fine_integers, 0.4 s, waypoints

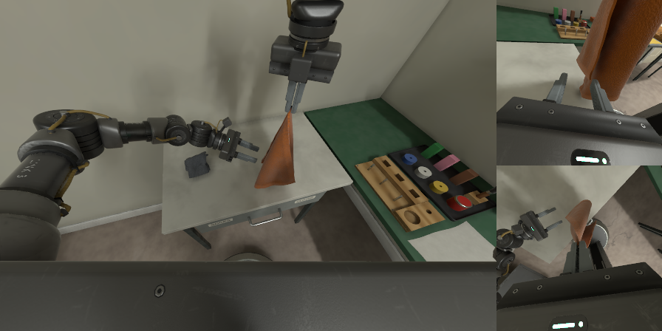R 447 -98 1192, 0 0 -100, -34 -94 0, 3. L 510 -23 941, -16 -93 -34, -98 17 0, 44. Base. Head 0 55. Camera 122 0 1421, 57 0 -82, 0 -100 0
44683,-9754,119241,-30953,5361,-37,274,51049,-2285,94057,13063,-15578,9180,4423,0,0,0,11,9593

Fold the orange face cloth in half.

44680,-9753,119253,-30948,5396,-34,0,49889,-2928,94290,13295,-15438,9342,4023,8,0,2,3,9590
